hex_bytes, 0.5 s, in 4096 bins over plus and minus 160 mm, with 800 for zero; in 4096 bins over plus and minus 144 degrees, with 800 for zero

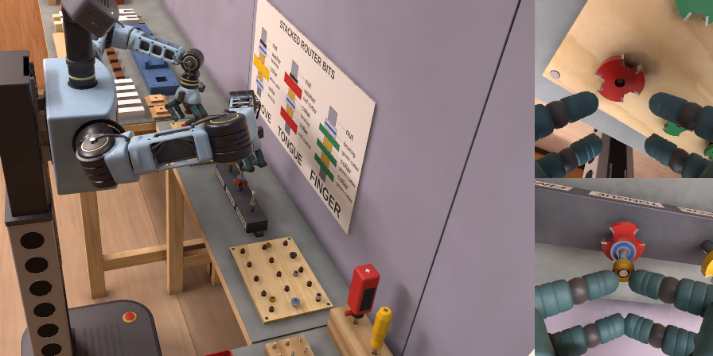R 29 938 1408, 14 98 10, -51 -1 86, 6, tips 19 -11 109, 19 11 109, -19 6 107, -19 -6 107. L -191 1004 1747, -8 98 -15, 87 0 -49, 32, tips 19 24 109, 19 -25 109, -19 -24 109, -19 24 109. Base. Camera 1044, 5 57 82, 100 -9 0

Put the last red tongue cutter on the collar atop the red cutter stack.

8187D58388127FA878FFF8008008008008008008008008008008008008218008A1800800800B5E800800800800800800800800800800800800800800800
